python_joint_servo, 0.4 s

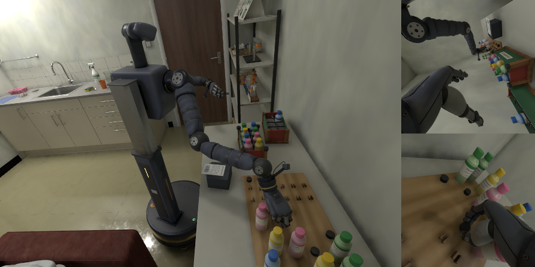R joints -41 25 100 58 14 -59 38, -257 -771 844, 0 0 -100, -68 -73 0, 20, tips 15 29 124, 24 65 126, 6 64 126, -10 41 58, -22 41 52. L joints 74 -13 -95 54 -14 59 11, 387 -333 1074, -4 -96 -28, 98 1 -18, 96, tips 15 12 123, 21 -106 124, 4 -106 125, -13 -107 122, -28 -104 102. Torso joints 773. Base. Camera -756 -765 1572, 73 42 -54, 42 -90 -13
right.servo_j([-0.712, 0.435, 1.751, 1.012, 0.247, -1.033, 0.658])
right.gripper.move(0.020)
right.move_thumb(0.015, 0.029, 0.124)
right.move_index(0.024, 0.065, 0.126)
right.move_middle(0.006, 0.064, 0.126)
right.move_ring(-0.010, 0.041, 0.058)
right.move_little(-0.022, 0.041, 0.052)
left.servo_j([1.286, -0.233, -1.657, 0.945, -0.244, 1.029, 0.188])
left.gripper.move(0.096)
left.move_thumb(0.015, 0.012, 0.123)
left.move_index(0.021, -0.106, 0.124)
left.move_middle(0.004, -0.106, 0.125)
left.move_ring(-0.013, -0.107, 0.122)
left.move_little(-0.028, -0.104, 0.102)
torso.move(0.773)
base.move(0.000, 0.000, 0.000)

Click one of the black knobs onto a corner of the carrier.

right.servo_j([-0.743, 0.384, 1.749, 1.346, 0.335, -1.261, 0.597])
right.gripper.move(0.005)
right.move_thumb(0.016, 0.042, 0.120)
right.move_index(0.023, 0.059, 0.123)
right.move_middle(0.006, 0.057, 0.123)
right.move_ring(-0.010, 0.042, 0.056)
right.move_little(-0.022, 0.042, 0.051)
left.servo_j([1.286, -0.235, -1.657, 0.942, -0.244, 1.030, 0.187])
